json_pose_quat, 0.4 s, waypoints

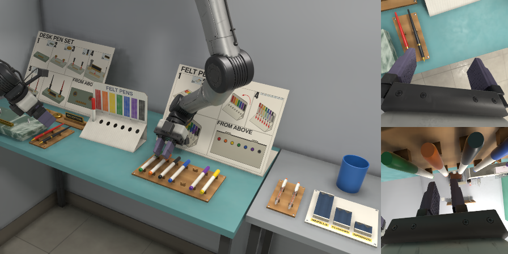R 20 -200 63, -74 22 -64, -28 -96 -1, 23. L -6 190 149, 46 -38 -80, -64 -77 0, 94. Base. Camera -965 -429 689, 88 13 -46, 18 -98 7
{"right": {"position": [0.020, -0.200, 0.063], "rotation": [0.062, -0.897, 0.125, 0.420], "gripper": 0.023}, "left": {"position": [-0.006, 0.190, 0.149], "rotation": [0.107, 0.892, -0.322, 0.299], "gripper": 0.094}, "base": [0.000, 0.000, 0.000]}

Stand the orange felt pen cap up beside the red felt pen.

{"right": {"position": [0.020, -0.201, 0.032], "rotation": [0.060, -0.897, 0.125, 0.419]}, "left": {"position": [-0.006, 0.189, 0.149]}}
